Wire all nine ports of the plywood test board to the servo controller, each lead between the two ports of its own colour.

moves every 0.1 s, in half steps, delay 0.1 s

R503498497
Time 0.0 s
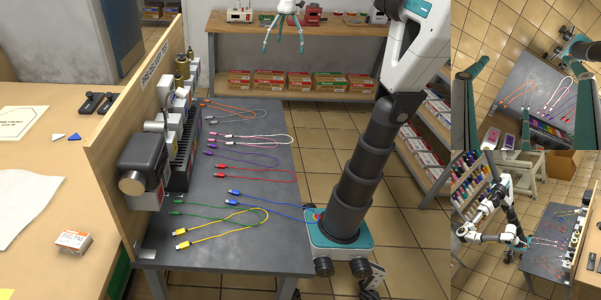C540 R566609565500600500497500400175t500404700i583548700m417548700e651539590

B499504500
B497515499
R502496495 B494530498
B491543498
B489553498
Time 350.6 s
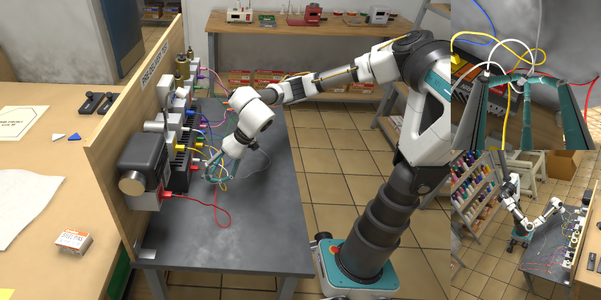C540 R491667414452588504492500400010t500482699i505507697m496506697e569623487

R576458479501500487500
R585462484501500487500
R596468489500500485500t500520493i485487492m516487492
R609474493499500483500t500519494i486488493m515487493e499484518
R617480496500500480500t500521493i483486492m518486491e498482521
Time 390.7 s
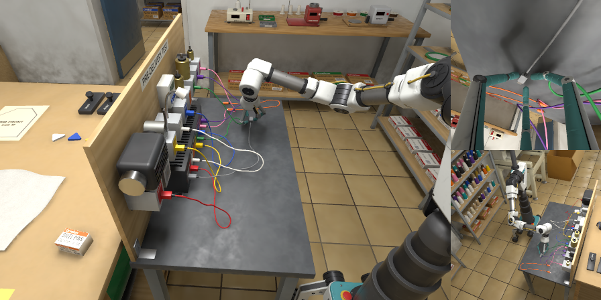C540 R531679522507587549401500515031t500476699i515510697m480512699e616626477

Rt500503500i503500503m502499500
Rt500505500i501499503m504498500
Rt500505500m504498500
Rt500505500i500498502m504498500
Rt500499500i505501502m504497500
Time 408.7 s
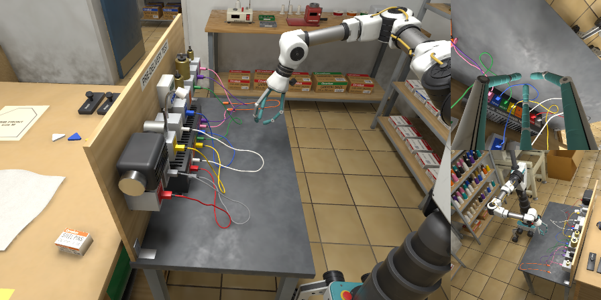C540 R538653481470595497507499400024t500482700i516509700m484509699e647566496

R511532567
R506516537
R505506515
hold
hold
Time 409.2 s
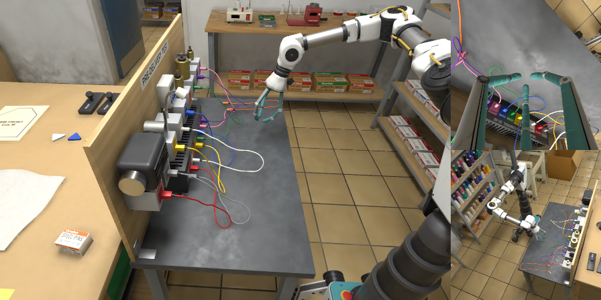C540 R540659493471596497508499400024t500482700i516509700m484509699e648565496

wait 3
R500496496
hold
R500496496
hold
hold
B500497500
B500489500
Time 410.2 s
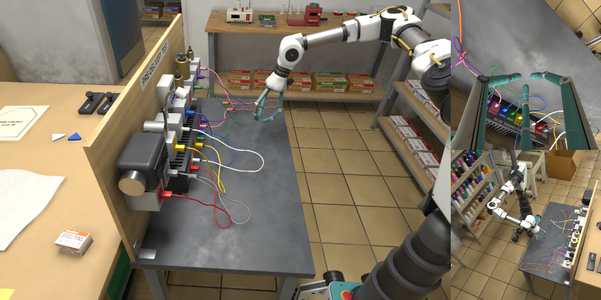C540 R540658493471596497508500400024t500482700i516509700m484509699e648565496

B500477500
B500465500
B500455500
B500449500
B500447500
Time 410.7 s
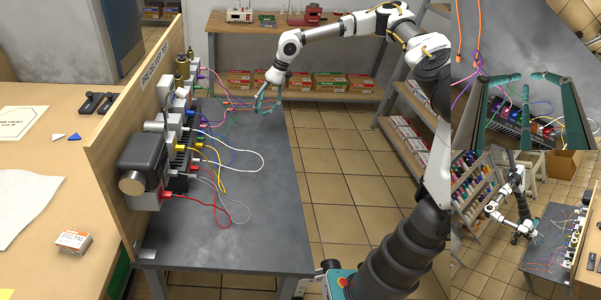C540 R541658510471596498508500400024t500482700i516509700m484509699e648565510

B500448500
B500451500
B500456500
B500463500
B500473500
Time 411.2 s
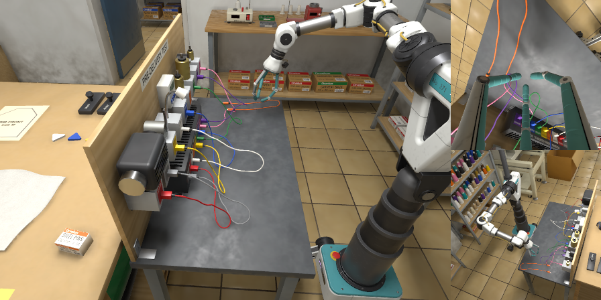C540 R542659538471596497508499400024t500482700i516509700m484509699e650565538

B500485500
hold
hold
hold
R501498497
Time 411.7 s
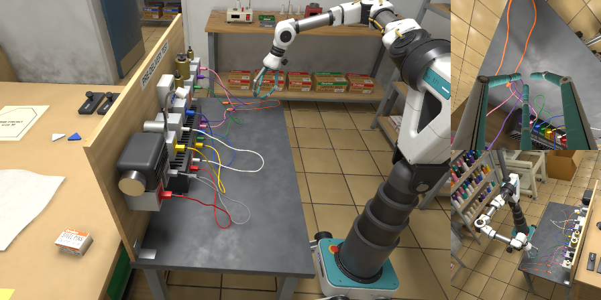C540 R543658542470596498508500400024t500482700i516509700m484509699e650565546

hold
hold
hold
hold
hold
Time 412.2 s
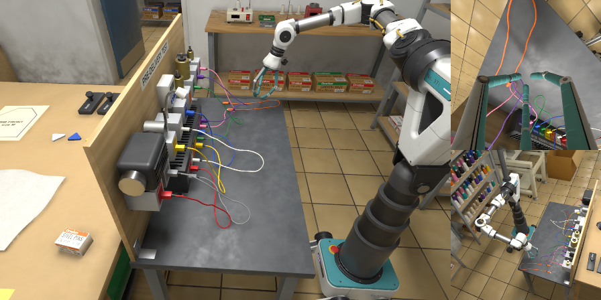C540 R543659543471596497508500400024t500482700i516509700m484509699e650565546

hold
R495512503t500501500i498499500m501500500
R489530510501500497500t500506498i493496498m506496498
R481548516502502495500t500502500i499499500m501499500
R477556517501502493500t500504499i496497499m504498499
R478558515t500498501i503501501m498502501
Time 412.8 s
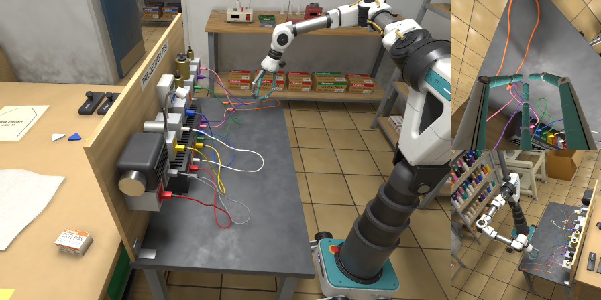C540 R541663545472596498508500400015t500485698i512507699m488507698e647568546

R481554511500502496500
R484548508
R486542504
R490536502
R494530501
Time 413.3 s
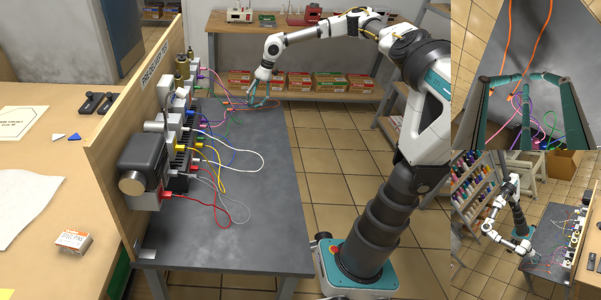C540 R536676548475597498506499400020t500484699i514508699m486508699e640577546

R497518497
R498508496
Ri501501501
Rt500503500i499500501m501499500
Rt500505500i497499501m503498500
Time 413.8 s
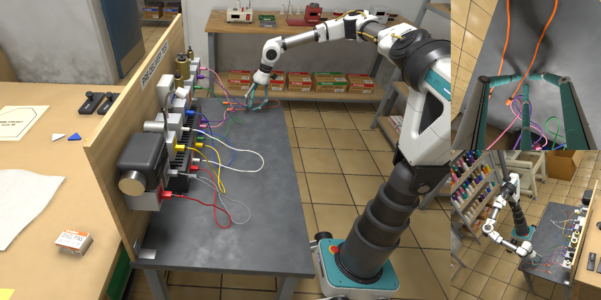C540 R535680548475597498506499400019t500484699i513507699m486508699e638580546

Rt500505500
Rt500505500i497498501m503498500
Rt500505500i498498501m503498500
Rt500505500i497498501m503498500
Rt500505500i497498500m503498500
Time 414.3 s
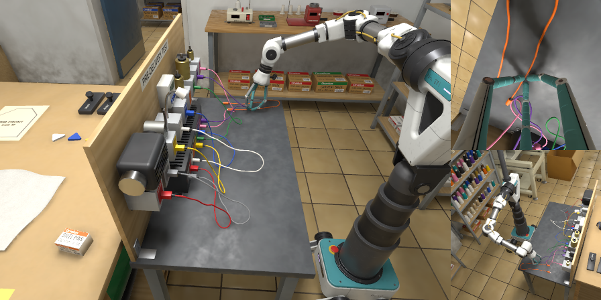C540 R535680548475597498506500400006t500492699i507505699m490506699e638580546

Rt500505500i497498500m503498500
Rt500506500i497497501m503498501
Rt500506499i496497500m504498500
Rt500506499i495496500m505497500
Ri494496499m506496499
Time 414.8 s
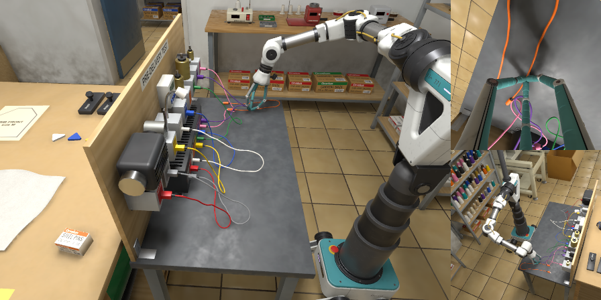C540 R535680548475597498506500400000t500495701i505504700m493504700e638580546

Ri494495499m506496499
Ri497497498m504497498
Rt500511496i490493495m511494495
Rt500516493i484489492m517490492
Rt500519492i480487490m521487490
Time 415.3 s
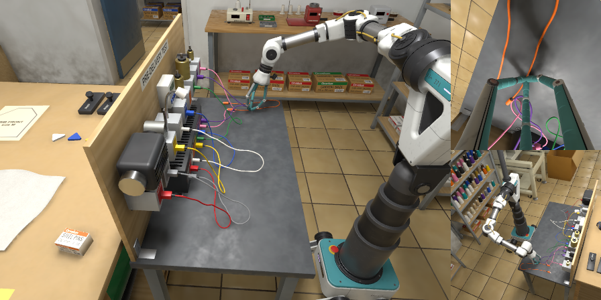C540 R535680548475597498506500400000t500496701i504504700m495504701e638580546

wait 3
R523500494502502499500
R544500491502504499500
R565500483
R571500478499506498500
R571500472499508498500
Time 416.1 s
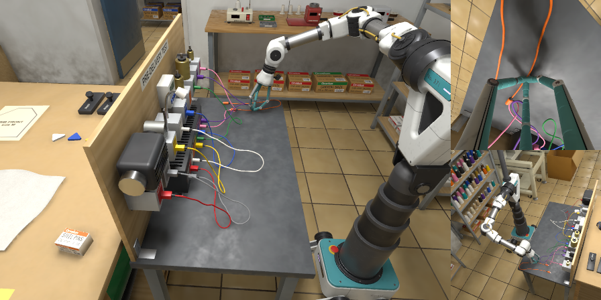C540 R540680547475597499505501400000t500497701i503505700m495503701e642575546

R571500467499510498500
R568500462499510498500
R566498456499512498500
R561500452499514498500
R558500449500514500500
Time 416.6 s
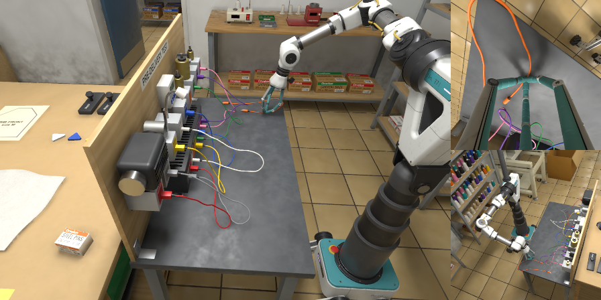C540 R555680540475597501497500400000t500497701i502505700m495503701e650564546

R554498451500512500500
R545498455499510498500i482487491m520488490
R530500469499508498500t500510495i489491494m513492493
Rt500496498i502498498m500500497
Rt500487499i511504499m491505499
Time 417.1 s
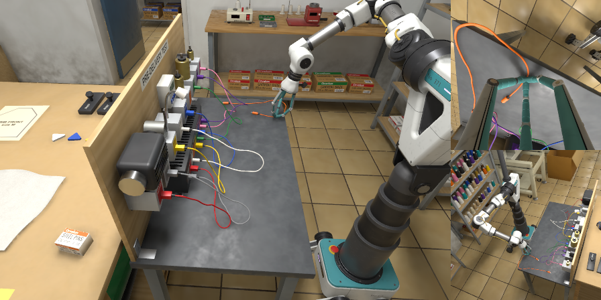C540 R565680531475597503488501401000t500497700i503505700m495503700e654557544

R503498497t500486500i512505500m491506500
hold
Rt500495500i507503501
Rt500499500i506503502
R501496497t500501500i506503502
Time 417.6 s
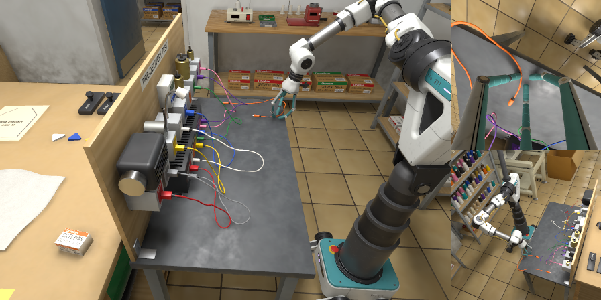C540 R566680531476597503487500401021t500481699i512508698m485508699e654557544

R498476501t500502500e513498499
R493458508t500498500i510505502m496502500
R473448528500496504500t500496500i506503501m495503500
R454450552502494508500t500496500i501501500
R435460574501490513500i498499499
